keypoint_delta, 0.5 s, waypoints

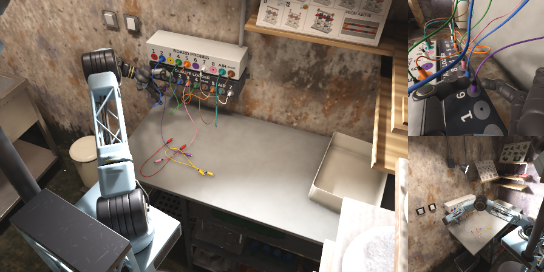R -187 1001 1338, 93 38 1, -37 92 15, 20, tips 0 -23 157, 30 124 158, 0 20 159, -30 124 157. Base. Camera 1239, -1 72 70, 100 2 0

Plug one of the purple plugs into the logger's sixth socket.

R500500500495511502505487498t500507500i500501499m500492501r500501500 B500500500
